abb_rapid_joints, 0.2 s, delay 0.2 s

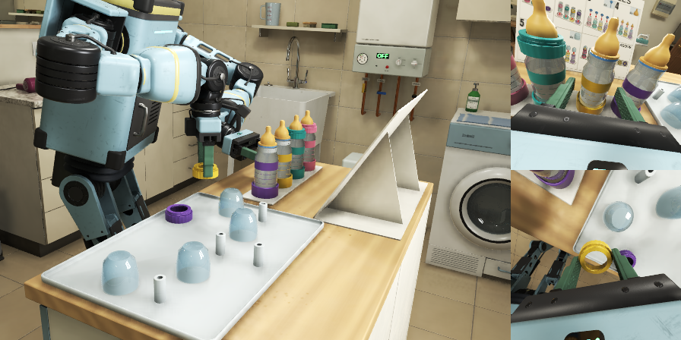R joints 84 76 -82 136 80 -87 38, 308 -318 97, 0 -1 -100, 37 -93 1, 57. L joints 81 2 -114 102 -20 -81 -74, 446 -131 83, 89 -42 -17, -43 -90 -1, 74. Torso joints 497. Base. Camera 509 -1300 416, -8 95 -31, 99 10 5
T_ROB_R: MoveAbsJ [84.0,75.7,-81.6,135.5,79.8,-86.9,38.1], vmax, fine, tool0;
T_ROB_R: g_MoveTo 57.2;
T_ROB_L: MoveAbsJ [81.5,2.2,-114.2,102.1,-19.5,-80.7,-73.5], vmax, fine, tool0;
T_ROB_L: g_MoveTo 73.7;
Set_torso [497.2];
Set_base [0.0,0.0,0.0];

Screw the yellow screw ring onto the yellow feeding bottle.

T_ROB_R: MoveAbsJ [95.3,65.6,-76.3,130.5,92.4,-97.6,2.8], vmax, fine, tool0;
T_ROB_R: g_MoveTo 47.2;
T_ROB_L: MoveAbsJ [81.5,0.5,-113.2,95.2,-18.7,-75.3,-72.6], vmax, fine, tool0;
Set_base [0.2,0.0,0.0];
